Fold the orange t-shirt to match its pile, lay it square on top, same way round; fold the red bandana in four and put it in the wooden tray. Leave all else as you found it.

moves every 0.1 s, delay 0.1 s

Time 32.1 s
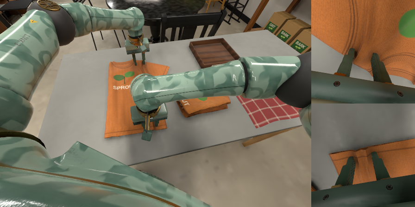C557 R496614296500600501402500480035e563537284 L478614388500600500402500480035e438538333

hold
R500503500500500500494 L500504499500500499494
hold
R500503500499500500495 L499504500500500500495
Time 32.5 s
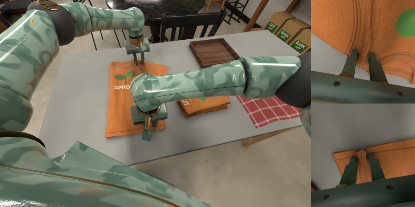C557 R496614296500600501402500480024e563537284 L478614388500600500402500480024e438537333

hold
R501503500500500500495 L500504500500500500495
hold
R500503500500500500495 L500504499500500500495
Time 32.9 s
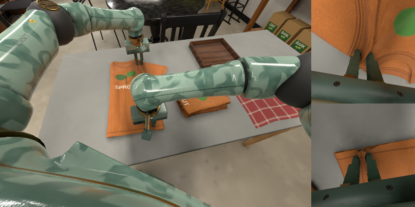C557 R496614296500600500402500480015e563537284 L478614388500600501402500480015e438537333

hold
R500503500499500500497 L500504500499500500497
hold
R501503500500500500500
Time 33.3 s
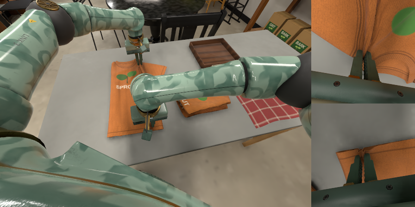C557 R496614296500600500402500480007e563537284 L478614388500600500402500480005e438538333

hold
hold
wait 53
R499500499 L498501499
R498497499 L496497499
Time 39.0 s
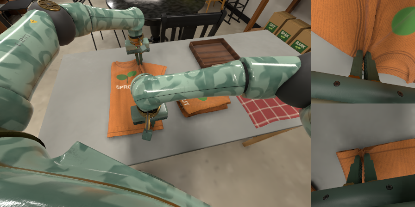C557 R496614296500600500402500480007e564537284 L479614388500600500402500480005e438538333

R497494499 L496495500
R497492498 L496492499
R498492498 L496491499
R497492498 L495491499
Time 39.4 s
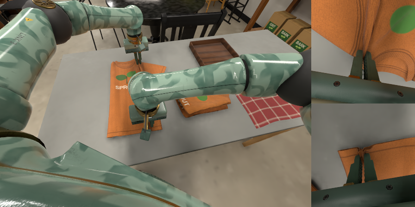C557 R495612296500600500402500480007e563535283 L477613387500600500402500480005e436536332

R495492497499500501500e499500500 L491489498500500501500e493489499
R492491497499499502500 L487485496500499503500
R491490496500499503500 L484483494499499504500
R491490496500499503500 L484483494499499504500
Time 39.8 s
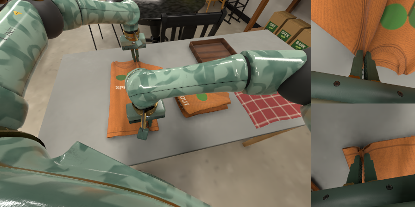C557 R493609295499600499402499480007e562534283 L474607386498600500402498480005e433532331

R491490496499499503500 L484483495499499504500
R491490496499499503500 L484483495499498504500
R491490496500499503500 L484483495499498504500
R490490496500498503500 L484483495499499504500
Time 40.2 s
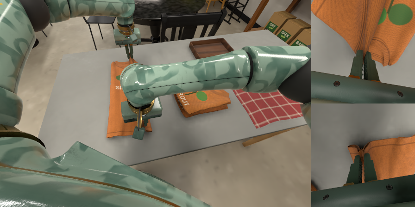C557 R489605294495600499403494478007e562533283 L467600384493600499403493478005e428527330

R490490496499498503500 L484483494499499504500
R491490496499499503500 L484483494499499504500
R491490495499499503500 L483483494499498504500
R490490495499499504500 L483482492
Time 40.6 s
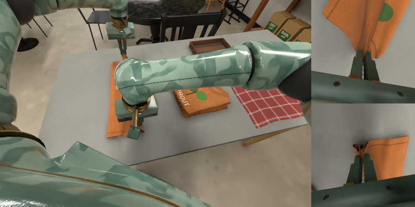C557 R485600292490600498403490476006e561532284 L460593382487599498404487476005e424523329

R489489495500499504500 L483482491500499503500
R489489494500499504500 L483482491500499503500e485495494
R490489494499498504500 L483482491499498503500
R490489494499498504500 L482482491499498503500
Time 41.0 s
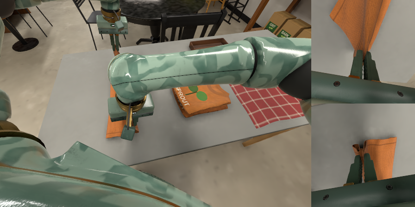C557 R481596290485599498404485475006e560531284 L453586379483599497405483475005e417519326

R489489494499499504500 L483482492499499504500
R489489494499499504500 L483481492500499504500
R490489494500498504500 L483481491500498503500
R491490495500498504500 L484483491499498503500
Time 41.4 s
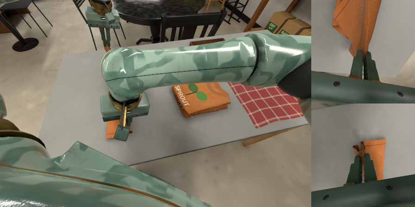C557 R476592288480598496406479473006e559530284 L446579376479598496406479473005e412516323

R494494496 L489489494
hold
L500499500
R500499500
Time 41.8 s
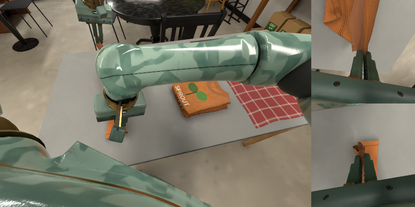C557 R474589287476597495407476471006e559530284 L441574374477597495407476471005e409514321

hold
hold
hold
R500500499
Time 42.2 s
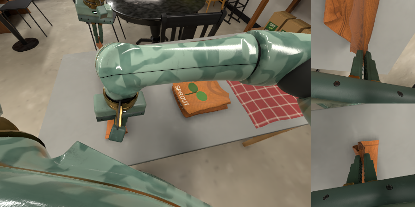C557 R474589287476597495407476471006e558530284 L441574374476597495407476471005e409514321

hold
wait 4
R503503501 L505504502500501500500
R506506502499501501500 L510510504500501501500
R508508503 L513513505
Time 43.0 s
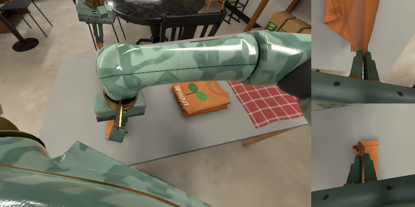C557 R474590287476597495407476471006e559530284 L442575374476597495407476472005e410514322

R509507504499501501500 L513512505500501501500
R508507503500501501500 L512511505500501501500
R507507503500501502500 L512512505500501502500
R508508503 L512513506499501502500
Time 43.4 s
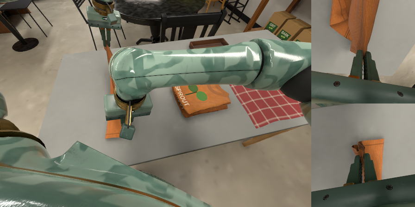C557 R477593289475597495407474473006e563533283 L447580377475597495407474473005e416516325

R508508503499501501500 L513512506
R508507503499501501500 L513512505500501501500
R507507503500501501500 L512512505500501501500
R508507503500501501500 L512512505500501501500
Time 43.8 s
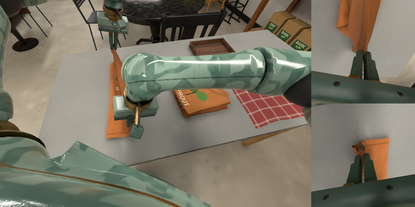C557 R480596290473596494407472474006e567537283 L452585379473596494407472474005e423519328

R508507504500501501500 L512512505500501501500
R508507503499501502500e510512498 L512512505500501501500
R507507503e510512498 L512512505500501501500
R507506503500501501500 L512511504500501501500
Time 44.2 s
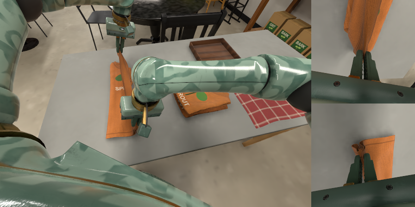C557 R484599292471595494408470476006e571540282 L457591381471595494408470476005e430523330

R505505502500501501500 L511509503500501501500
R505505501 L510509502500501501500
R505505501499501500500 L509509503
R505505501 L509509503500501500500
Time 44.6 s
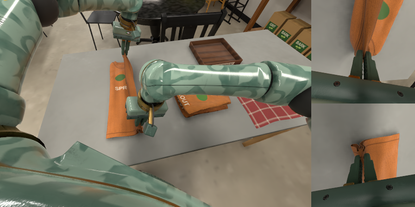C557 R486601293469595494408468477006e574543281 L462595383469595494408468477005e436526331

R505504501500501501500 L510509503500502500500
R505504501500501501500 L510509503500501501500
R505504501500501501500 L510509502500501501500
R505505502499501501500 L510509503
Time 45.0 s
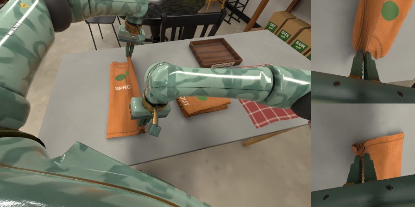C557 R488603293468595494408468478006e576545280 L466599384469595494408468479005e442529332

R505504501 L509509503499501501500
R505504501500501501500 L509509503
R505505501500501501500 L510509502500501501500
R504505501 L509508502
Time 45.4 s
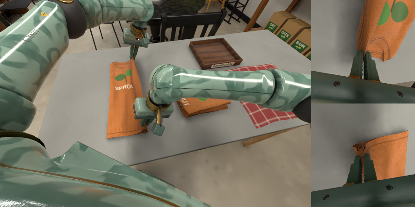C557 R490605294467594493408467480006e578546279 L470603386467594493408466480005e449534332

R505505501 L507508501
R505506501 L506507501
R505506501 L506507501500501500500
R505506501500501500500 L506507501
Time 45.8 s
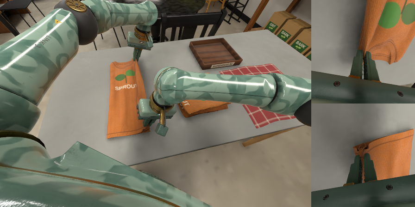C557 R493608295466594494408466481006e580548278 L473607386466594494408466481005e454537332

R505506501 L506507501
R505505500 L506507501
R504505500 L506506501
R503503500 L503504500
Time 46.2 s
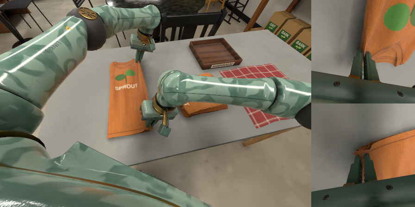C557 R495611295466594494408466481006e582550277 L476610387466594494408466481005e458541331

R501501500
hold
hold
hold
